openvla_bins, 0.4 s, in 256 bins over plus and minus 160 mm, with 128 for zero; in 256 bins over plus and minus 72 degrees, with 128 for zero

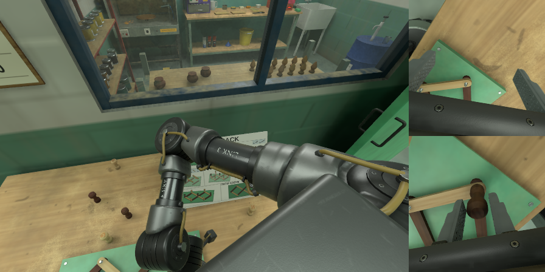R -41 413 544, 0 69 73, 86 38 -36, 34. L -530 474 386, 0 69 72, -63 -56 54, 110. Base. Camera 769, 0 -69 -72

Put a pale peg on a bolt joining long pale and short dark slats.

128 124 123 128 128 128 109 128 128 128 128 128 128 255 128 128 128
